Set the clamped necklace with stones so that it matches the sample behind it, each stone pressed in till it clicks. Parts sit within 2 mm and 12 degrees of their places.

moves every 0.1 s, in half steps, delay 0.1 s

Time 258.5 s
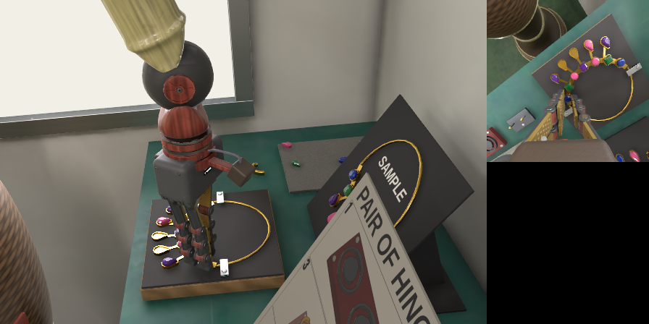C534 R477635384500600500549501587014e434470378

hold
hold
R498498498
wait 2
R498498498500500500510
R498496498500500500506
hold
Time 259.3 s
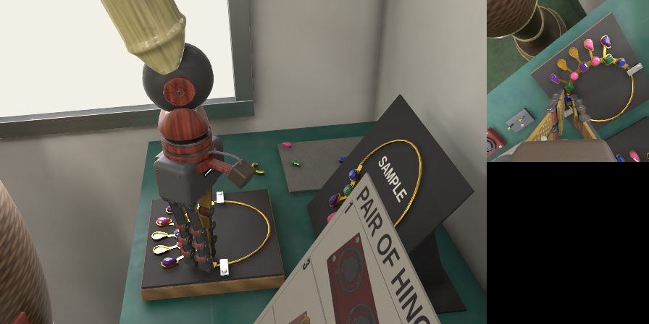C534 R478635384500600500549500587014e434471378

hold
hold
hold
hold
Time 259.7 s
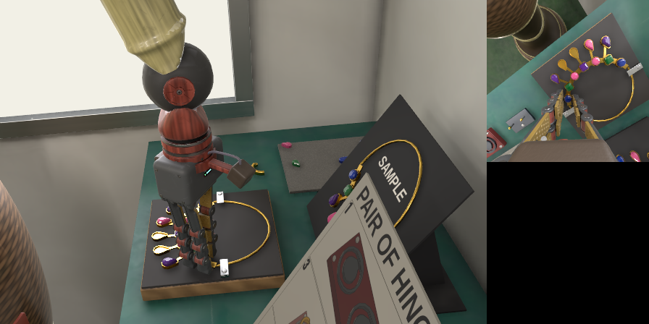C534 R478635383500600500549500587020e434470378

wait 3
R498496498
R498494498
R498488498
R495480497
R495480497
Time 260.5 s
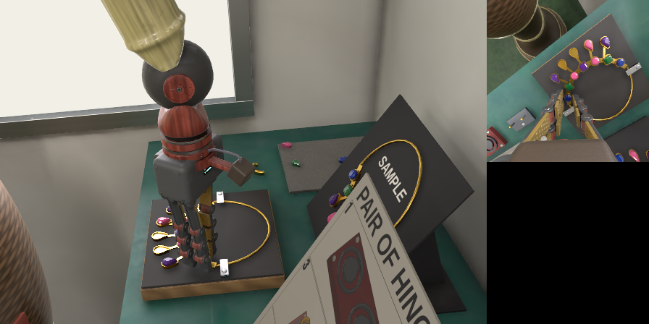C534 R478634383500600500549500587020e433470378

hold
hold
R500498498500500500480
hold
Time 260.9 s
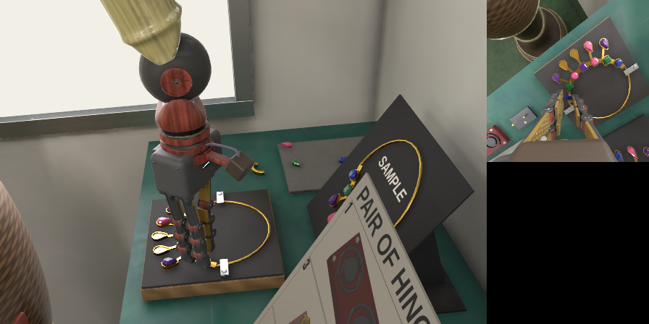C534 R477632383500600500549500587020e432468378

hold
hold
hold
hold
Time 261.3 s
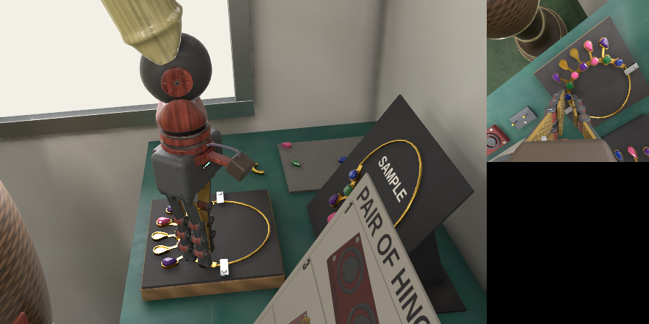C534 R477632383500600500549500587010e432468378

hold
hold
R496498499
R496502499
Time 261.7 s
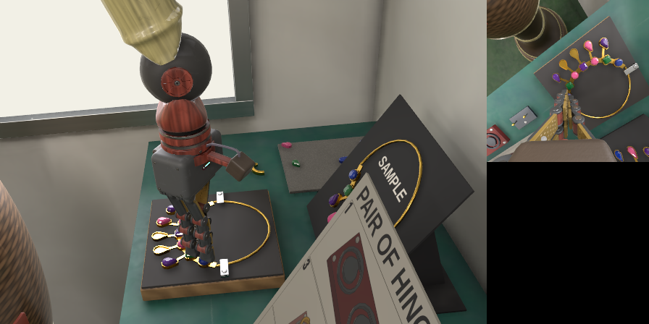C534 R477632383500600500549500587000e432468378

R495506497
R497510497
R497512497
R498512498
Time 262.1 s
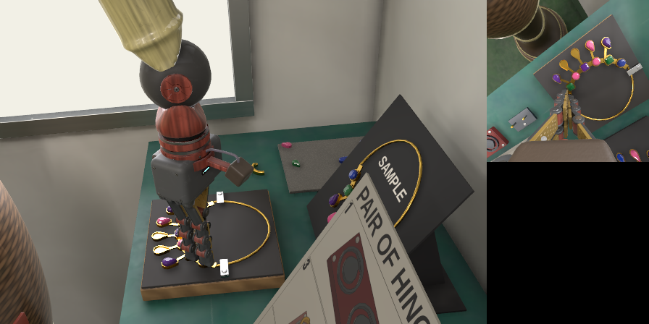C534 R477634383500600500549500587000e433470378

R496514499
hold
hold
hold
R496498499500500500522
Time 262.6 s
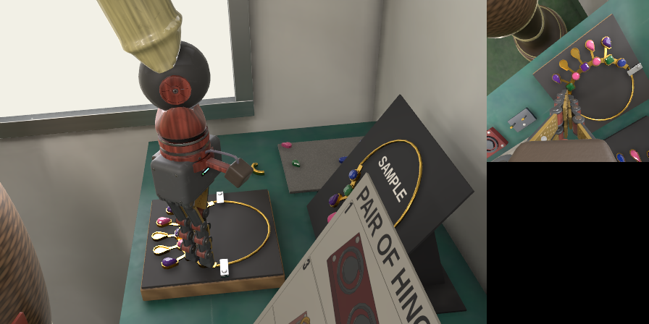C534 R477634383500600500549500587000e434470378

R498484502
R508470527
R521464557
R534476587500498500500
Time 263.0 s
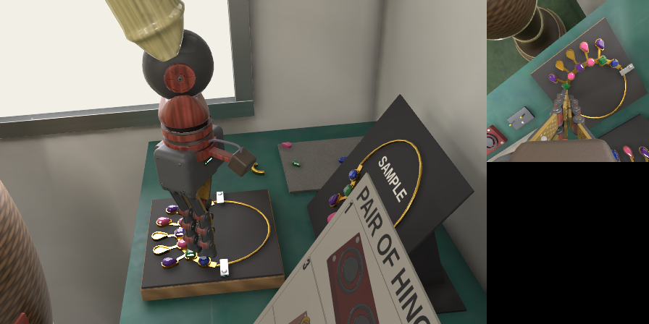C534 R479631387500600500549500587000e432468379

R544490603
R550496610
R550496610
R546496611
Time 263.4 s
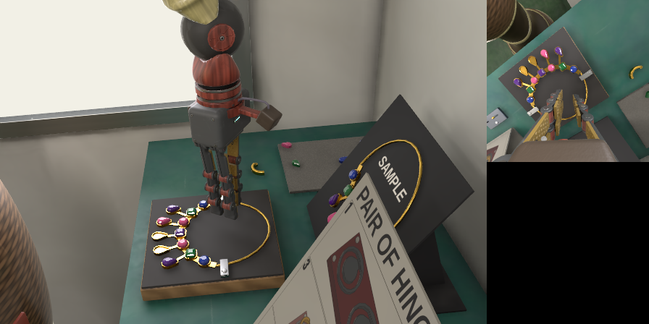C534 R489629409500600499548501588022e434471390

R546496611
R548496610
R548496610
R548498610
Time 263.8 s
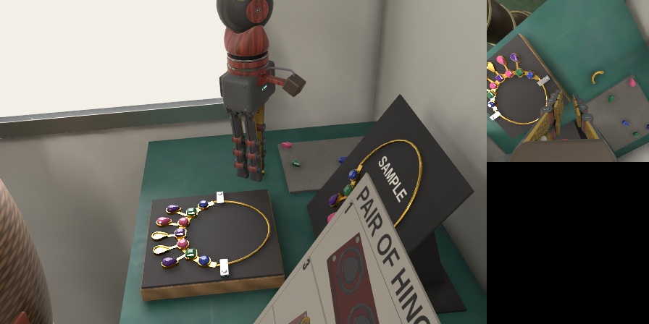C534 R499629433500600499548501588022e439477403

R548498610502498500500
R548498610
R547498606
R539504590
